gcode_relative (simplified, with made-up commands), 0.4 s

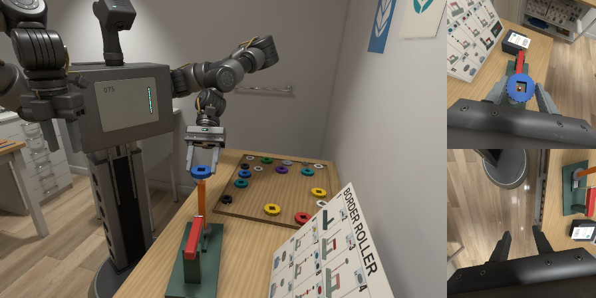R 360 -260 1153, 0 0 -100, 74 67 0, 45. L 520 9 1062, 46 -57 -68, -78 -63 0, 57. Camera 992 -359 1377, -66 63 -40, 69 73 1

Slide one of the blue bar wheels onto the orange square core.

T2 G91 G1 X1.0 Y-0.8 Z-22.6 A-0.5 B0.1 C-0.5 S46.7
